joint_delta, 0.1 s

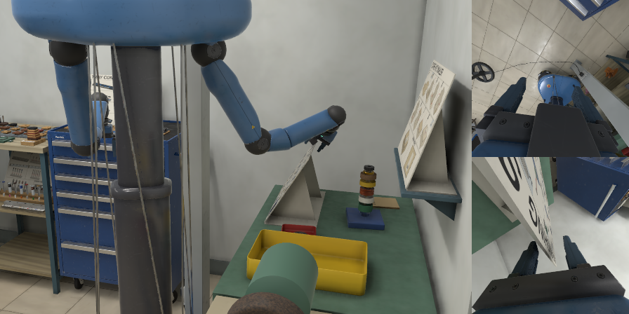R joints 76 24 86 49 -100 -31, 358 -667 1066, 73 12 -67, 32 81 49, 50. L joints -2 17 98 0 -114 2, 523 199 998, 0 0 -100, 0 -100 0, 94. Torso joints 797. Base. Camera -1531 -89 1568, 95 -13 -28, -13 -99 2

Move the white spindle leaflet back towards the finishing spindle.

R500500500500499501500 B500500500
